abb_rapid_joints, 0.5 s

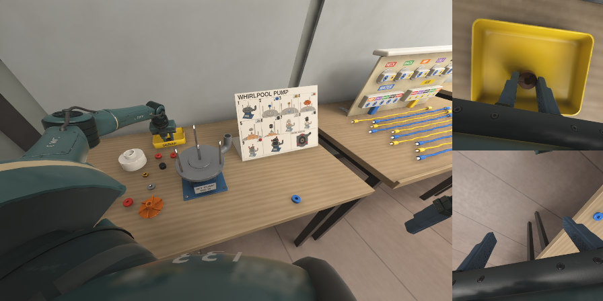R joints -28 132 25 119 -60 66 -138, 382 -279 205, 0 0 -100, 0 100 0, 110. L joints 73 65 -90 54 -97 58 32, 523 618 24, 25 20 -95, 63 -78 0, 29. Torso joints 331. Base. Head 29 41. Camera 103 39 507, 66 36 -66, 48 -88 0
T_ROB_R: MoveAbsJ [-27.6,132.3,25.4,119.2,-60.2,65.7,-137.8], vmax, fine, tool0;
T_ROB_R: g_MoveTo 110.0;
T_ROB_L: MoveAbsJ [73.4,65.0,-90.0,54.5,-97.3,57.7,32.2], vmax, fine, tool0;
T_ROB_L: g_MoveTo 28.7;
Set_torso [330.7];
Set_base [0.0,0.0,0.0];
Set_head [28.6,41.3];

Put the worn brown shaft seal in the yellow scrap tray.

T_ROB_R: MoveAbsJ [-27.5,132.2,25.4,119.2,-60.2,65.8,-137.8], vmax, fine, tool0;
T_ROB_L: MoveAbsJ [73.6,65.1,-90.0,54.7,-97.2,58.3,32.2], vmax, fine, tool0;
T_ROB_L: g_MoveTo 41.9;
Set_base [-0.1,-0.1,0.0];
